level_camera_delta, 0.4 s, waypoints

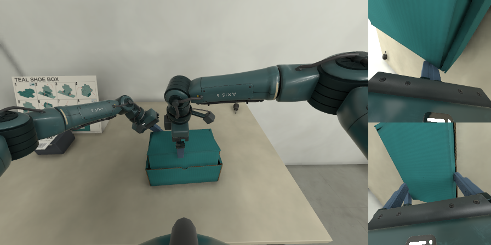R -15 373 369, -2 98 21, 7 21 -98, 110. L -106 465 504, 57 80 16, -81 59 -5, 0. Base. Head 0 39. Camera 561, 0 63 78, 100 0 0

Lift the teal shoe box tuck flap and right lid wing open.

R500460520501501500500 L501500499500500500501 B500500500
